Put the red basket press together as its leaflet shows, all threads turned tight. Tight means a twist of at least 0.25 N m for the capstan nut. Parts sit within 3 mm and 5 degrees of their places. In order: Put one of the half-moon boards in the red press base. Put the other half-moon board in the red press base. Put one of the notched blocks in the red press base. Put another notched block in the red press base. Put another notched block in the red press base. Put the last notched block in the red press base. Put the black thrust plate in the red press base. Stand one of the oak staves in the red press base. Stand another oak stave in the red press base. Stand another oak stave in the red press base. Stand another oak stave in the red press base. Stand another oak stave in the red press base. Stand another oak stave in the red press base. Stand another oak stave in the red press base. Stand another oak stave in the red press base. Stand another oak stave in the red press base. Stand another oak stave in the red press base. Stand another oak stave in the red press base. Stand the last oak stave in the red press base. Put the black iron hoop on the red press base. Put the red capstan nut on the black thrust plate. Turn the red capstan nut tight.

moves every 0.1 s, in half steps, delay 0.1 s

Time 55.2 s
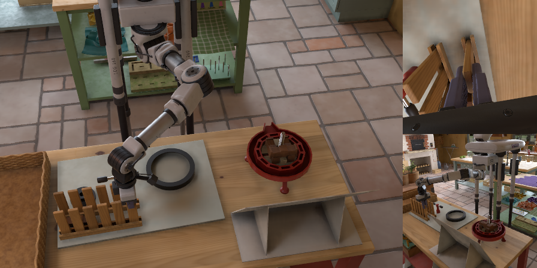C548 R444824466501600500519500402009e499751537

R500454503
R498440511500504500500
R493442525500512500500
R481462539500526500500
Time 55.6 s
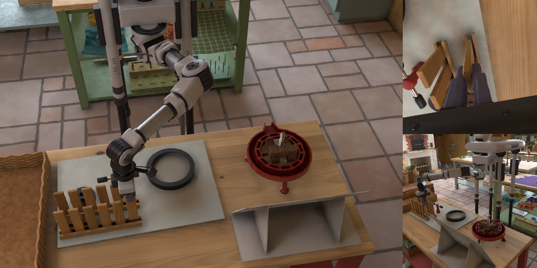C548 R443814468501600500515499401009e500745539

R466484542502538499500
R443498524502550499500
R423500499501556502500
R412502485501560502500
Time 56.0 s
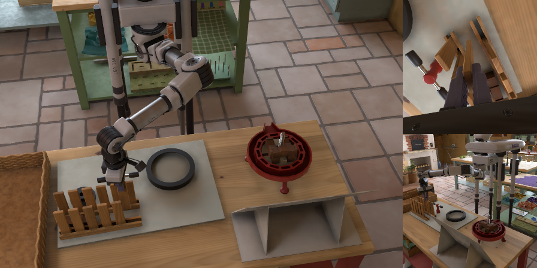C548 R433812473501600500481500402009e497745537

R411502481500560500500
R410500482500562500500
R409500480500562500500
R409500480498560501500
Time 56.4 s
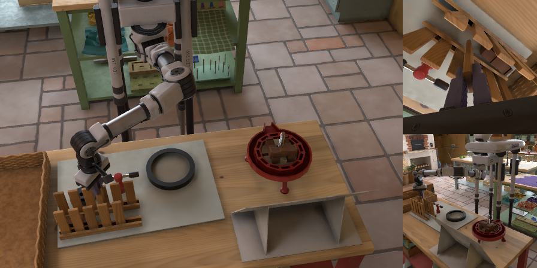C548 R414812470501600500440501420009e482749529

R411500481498560501500
R411500481498562501500
R409500480500562500500
R410500482500558500500
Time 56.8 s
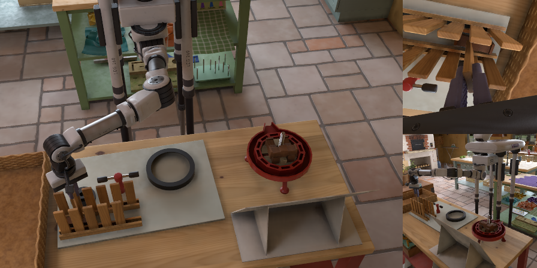C548 R395812466501600500411501454009e464753524

R415504483498552501500
R435520486497536500500
R459540491499518498500
R481550494500506500500
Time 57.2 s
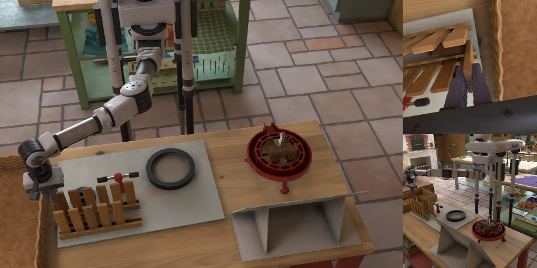C548 R380816463501600500402501479009e448758523

R495550496
R500530500
R501512502
hold
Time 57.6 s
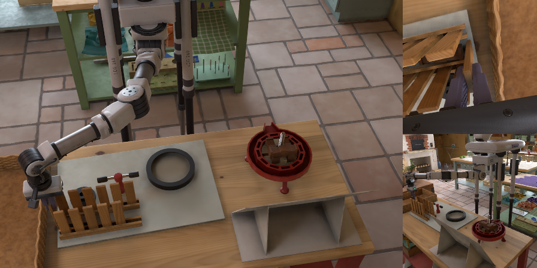C548 R380823463501600500402501480009e448761523

hold
R517498503
R535498507
R544498510
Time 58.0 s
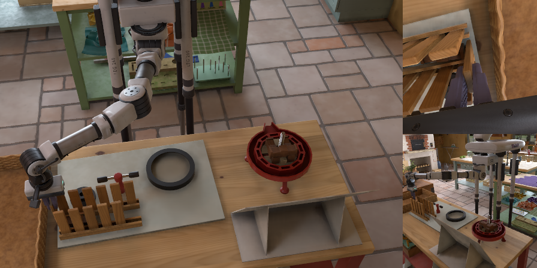C548 R383823463501600499402501480009e452760522

R544500510
R544500510
R544500510
R544500510
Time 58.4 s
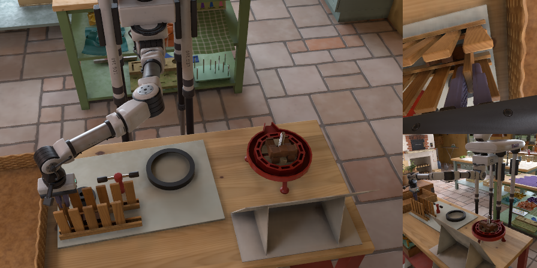C548 R392823465501600499402501480009e463759523

R544500510
R544500510
R544498510
R546498509
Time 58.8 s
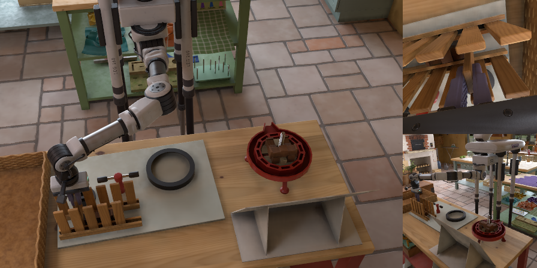C548 R402823467501600499402500480009e472758525

R547500510
R545502511
R544500510
R546500509
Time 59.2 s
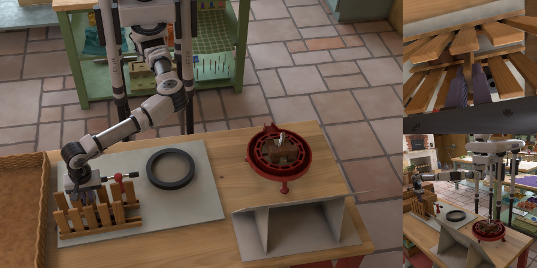C548 R411823469501600499402500480009e481757527

R546500509
R544500510
R544498510
R544498510
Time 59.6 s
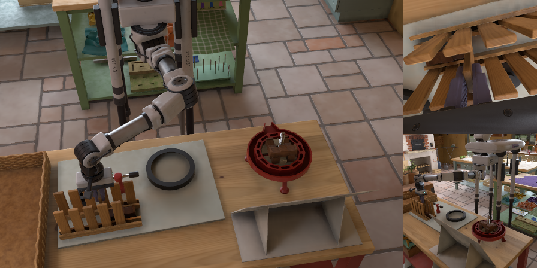C548 R421823471501600499402500480009e489756531

R544500510
R544500510e539506519
R544500510e536504518
R546500509
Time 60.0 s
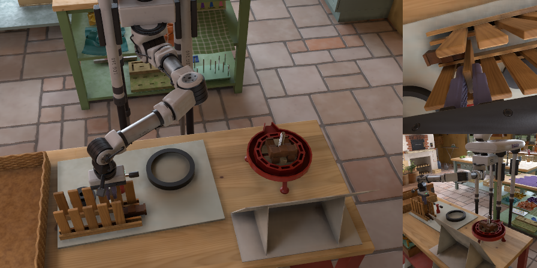C548 R430823473500600499402500480009e497756534

R547500510
R544500510
R544500510
R544500510
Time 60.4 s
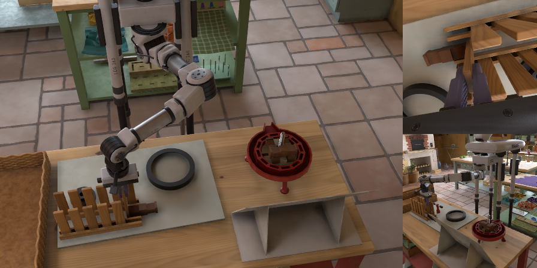C548 R440823475501600499402501480009e504755539

R544500510
R541500509
R538500507
R524500505
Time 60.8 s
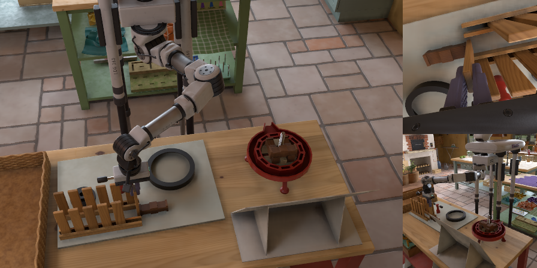C548 R449823477501600499402500480009e510755543

hold
hold
hold
R492492499500488500500
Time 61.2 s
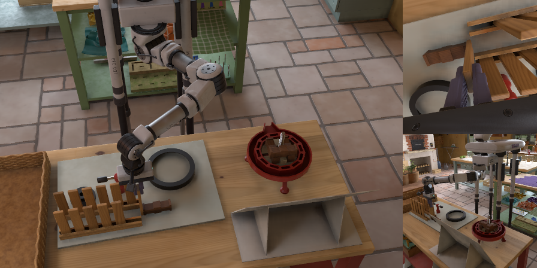C548 R450823477501600500402501480009e511755544

R485484496500474500500
R479482495500458500500
R482486496500446500500
R485486496500442500500
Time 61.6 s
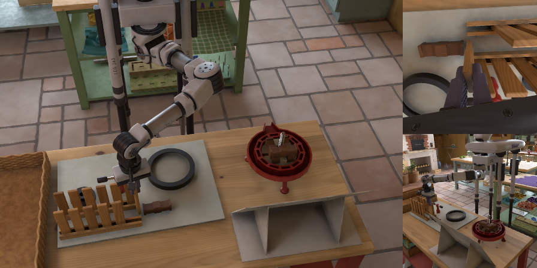C548 R446820476501600500412501453009e508752542

R488482497500442500500
R488480497499442498500
R489482495499442498500
R491484491498442501500
